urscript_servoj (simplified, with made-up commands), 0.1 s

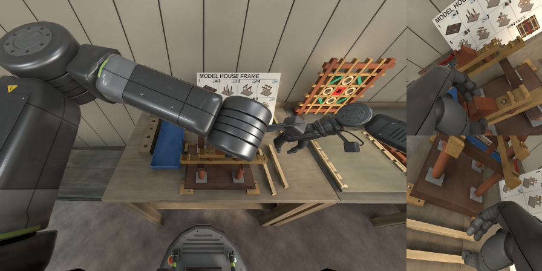R joints 89 78 -92 102 118 -59 -56, 420 -331 899, 0 0 -100, 33 94 0, 22, tips 15 28 125, 24 65 125, 6 65 125, -10 40 66, -21 39 60. L joints 114 6 -90 121 73 -97 120, 345 -69 1023, 3 -6 -100, -100 -8 -2, 34, tips 15 -22 124, 23 -71 125, 7 -71 125, -10 -41 65, -22 -40 58. Torso joints 263. Base. Head 0 45. Camera 105 -3 1349, 66 0 -75, 0 -100 0
right: servoj([1.5476, 1.3569, -1.6109, 1.7827, 2.0550, -1.0358, -0.9805])
right: rq_move(196)
right: set_thumb([0.015, 0.028, 0.125])
right: set_index([0.024, 0.065, 0.125])
right: set_middle([0.006, 0.065, 0.125])
right: set_ring([-0.010, 0.040, 0.066])
right: set_little([-0.021, 0.039, 0.060])
left: servoj([1.9932, 0.0960, -1.5783, 2.1045, 1.2790, -1.6926, 2.0891])
left: rq_move(165)
left: set_thumb([0.015, -0.022, 0.124])
left: set_index([0.023, -0.071, 0.125])
left: set_middle([0.007, -0.071, 0.125])
left: set_ring([-0.010, -0.041, 0.065])
left: set_little([-0.022, -0.040, 0.058])
set_torso([0.263])
set_base([0.000, 0.000, 0.0000])
set_head([-0.0004, 0.7855])

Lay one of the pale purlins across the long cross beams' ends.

right: servoj([1.5217, 1.3053, -1.6515, 1.6861, 2.1354, -1.0967, -1.2269])
right: set_index([0.024, 0.066, 0.125])
right: set_ring([-0.010, 0.040, 0.065])
left: servoj([2.0273, 0.1119, -1.5302, 2.0873, 1.3289, -1.7107, 2.0505])
left: rq_move(164)
left: set_ring([-0.010, -0.040, 0.066])
set_base([0.000, 0.000, -0.0001])
set_head([-0.0006, 0.7832])
